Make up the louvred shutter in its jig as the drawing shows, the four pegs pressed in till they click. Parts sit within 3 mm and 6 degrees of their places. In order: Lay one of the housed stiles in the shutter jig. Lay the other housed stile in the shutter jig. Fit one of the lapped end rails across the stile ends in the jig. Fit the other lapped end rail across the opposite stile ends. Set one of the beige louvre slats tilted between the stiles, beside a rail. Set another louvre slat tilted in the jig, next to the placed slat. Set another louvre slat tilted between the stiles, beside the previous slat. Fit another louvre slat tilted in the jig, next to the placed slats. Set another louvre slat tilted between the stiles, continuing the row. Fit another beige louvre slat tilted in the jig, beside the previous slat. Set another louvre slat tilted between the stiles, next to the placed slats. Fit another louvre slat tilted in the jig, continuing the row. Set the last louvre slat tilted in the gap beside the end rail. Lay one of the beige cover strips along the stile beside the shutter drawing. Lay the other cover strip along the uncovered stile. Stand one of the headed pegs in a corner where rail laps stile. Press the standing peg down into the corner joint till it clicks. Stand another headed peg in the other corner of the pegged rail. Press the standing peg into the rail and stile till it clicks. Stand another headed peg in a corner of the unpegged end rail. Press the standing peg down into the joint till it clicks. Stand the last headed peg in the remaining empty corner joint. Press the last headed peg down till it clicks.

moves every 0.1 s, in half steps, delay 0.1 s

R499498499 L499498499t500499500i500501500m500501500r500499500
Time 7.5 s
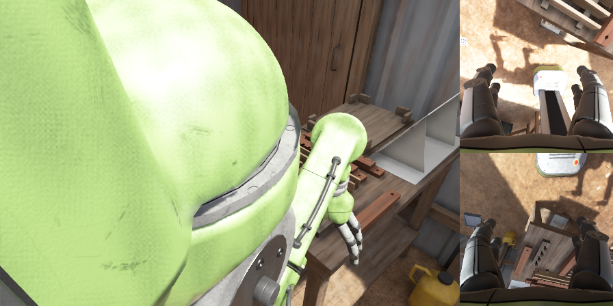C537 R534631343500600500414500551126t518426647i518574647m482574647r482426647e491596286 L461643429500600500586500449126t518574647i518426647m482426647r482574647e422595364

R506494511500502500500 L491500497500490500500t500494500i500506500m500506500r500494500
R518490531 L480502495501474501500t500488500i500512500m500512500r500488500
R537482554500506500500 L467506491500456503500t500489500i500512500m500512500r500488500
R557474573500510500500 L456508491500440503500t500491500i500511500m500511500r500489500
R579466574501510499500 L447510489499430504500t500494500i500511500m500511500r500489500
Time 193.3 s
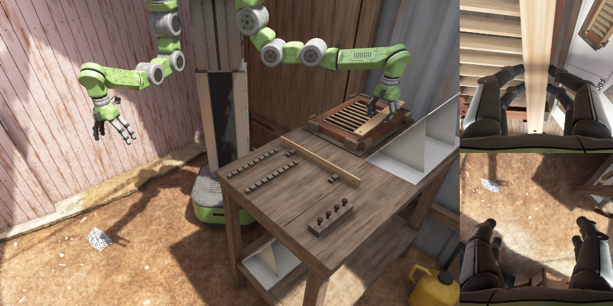C537 R371649486500600500596500471126t518426647i518574647m482574647r482426647e399612553 L647663516500600502562501421034t518524646i518475646m482475646r482524646e577599550

L506520497
hold
L499498501499500499500
hold
hold
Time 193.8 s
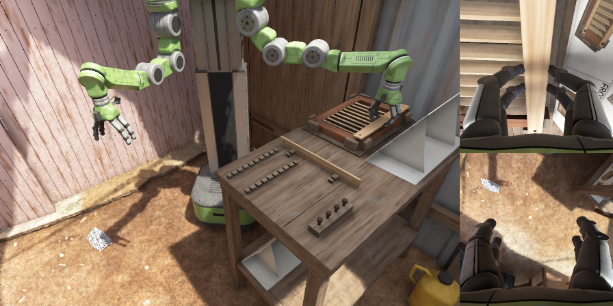C537 R370649486500600500596500471126t518426647i518574647m482574647r482426647e399611553 L648666515501600501560500420034t518524646i518475646m482475646r482524646e578600550

hold
hold
hold
L496496502
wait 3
L497502503501502499500
L497506503
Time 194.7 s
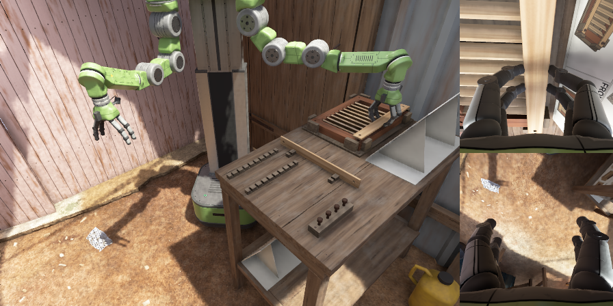C537 R370649486500600500596500471126t518426647i518574647m482574647r482426647e399611553 L647666515502600501560500420034t518524646i518475646m482475646r482524646e578601550

L497508503500500497500
L497506503500500497500
L491504497
L490500493
L493502496499500501500
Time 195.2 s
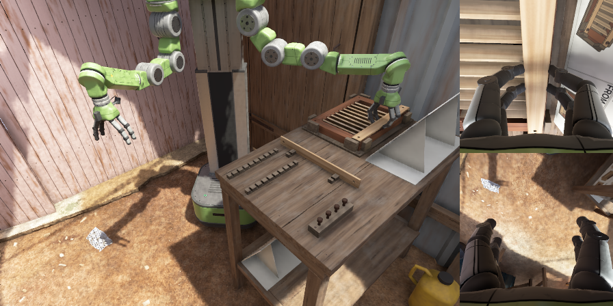C537 R370649486500600500596500471126t518426647i518574647m482574647r482426647e399611553 L647668515503600502560500420034t518524646i518475646m482475646r482524646e576603549

L497504500496500504500
L501504499
L503502497
Re500498497 L501500499e504508496
Re501496499 L500500503e501514499
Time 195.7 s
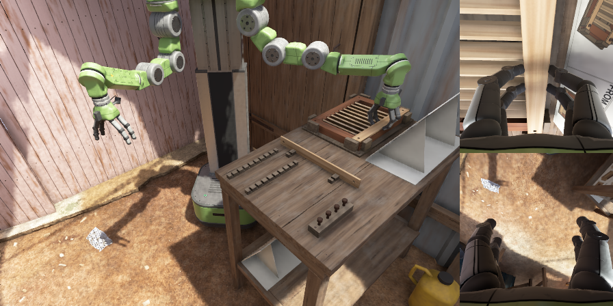C537 R371649486500600500596500471126t518426647i518574647m482574647r482426647e399611553 L647669514501600500560500420034t518524646i518475646m482475646r482524646e578603549

L499500504
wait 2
L497498503
Lt500478492i500533486m500533486r500468487
Lt500492498i500512497m500512497r500488497
Lt500501500i500499500m500500501r500500501
L499496501t500501500i500499500m500499500r500501500
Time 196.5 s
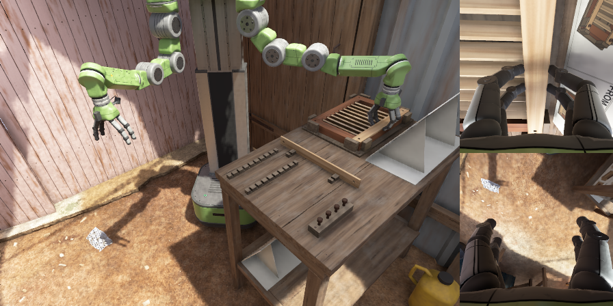C537 R370649486500600500596500471126t518426647i518574647m482574647r482426647e399611553 L647670514501600500560500420037t518526646i518473646m482474647r482526647e578604549

Lt500501500i500499500m500499500r500501500
Lt500502499i500499499m500498499r500501499
Lt500505500i500495500m500494500r500505500
Lt500506500i500494500m500494500r500506500
L497494503
L497472503i500498500m500498500
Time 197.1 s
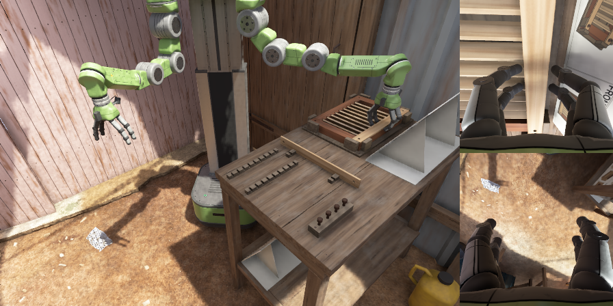C537 R370649486500600500596500471126t518426647i518574647m482574647r482426647e399611553 L647669514501600500560500420049t518532646i518467646m482467647r482532647e578604549

L497448503
L499438501
L497448503
L497468503
hold
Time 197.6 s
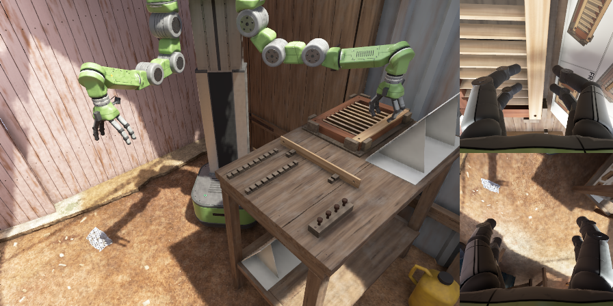C537 R370649486500600500596500471126t518426647i518574647m482574647r482426647e399611553 L647657514502600500560499420050t518533646i518467646m482467647r482533647e578599549

hold
hold
L479498491500490500500t500498500i500502500m500503500r500497500
L454498479500476500500t500493500i500508500m500508500r500492500
L427498464500460500500t500489500i500511500m500512500r500488500
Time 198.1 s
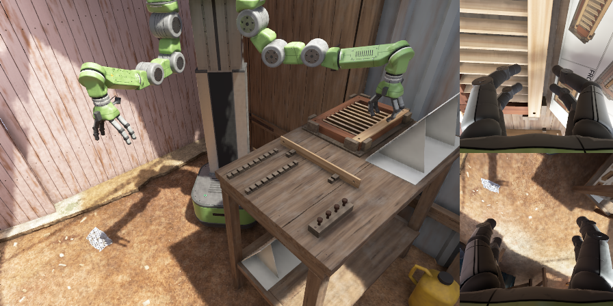C537 R371649486500600500596500471126t518426647i518574647m482574647r482426647e399611553 L643658511501600500566499425046t518531646i518469646m482469647r482530647e574601549

L409498453500450500500t500489500i500511500m500512500r500488500
L398500448500444503500m500507500r500493500
L395502445500440503500t500493498i500511497m500511496r500489496
L394502444500440503500t500499500i500501500m500502500r500498500
L394502444499440501500i500501500m500502500r500498500
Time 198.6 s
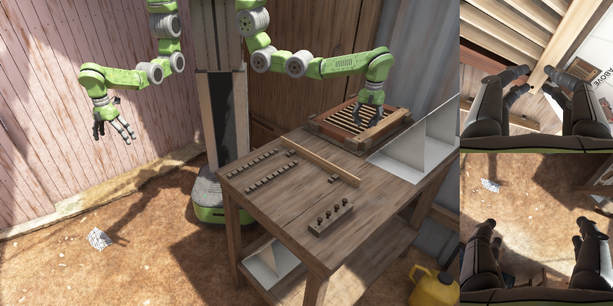C537 R370649486500600500596500471126t518426647i518574647m482574647r482426647e399611553 L617658497501600501594499467019t518518645i518483645m482484645r482515645e558611545

L391502444499440501500t500490497i500514495m500515495r500486495
L391500444500438503500t500500501i500500501m500500501r500500501
L392500445500438503500t500498499i500503499m500504499r500496499
L391502444499440501500t500504502i500494503m500492503r500508503
L394502444499440501500e456510480
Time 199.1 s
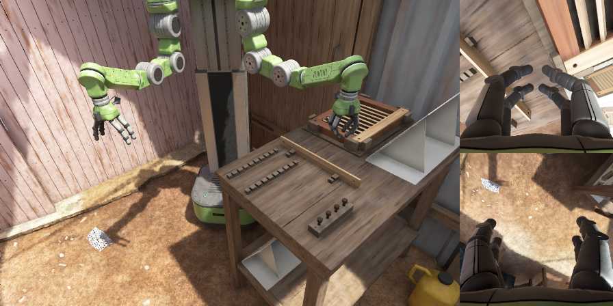C537 R370649486500600500596500471126t518426647i518574647m482574647r482426647e399611553 L589658481501600500597499523014t518516645i518486645m482488645r482512645e544618541

L395502445500442503500
L409516453499450501500r500502501
L427534464499460501500
L458542480499476501500
L484538493499490501500
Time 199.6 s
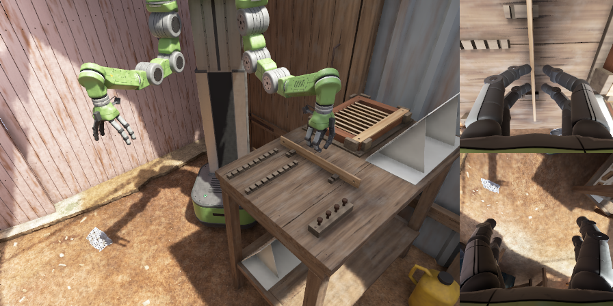C537 R370649486500600500596500471126t518426647i518574647m482574647r482426647e399611553 L568665470501600501580499559018t518517646i518484646m482483646r482517647e536623537

L499522501
hold
hold
hold
hold
L501506501
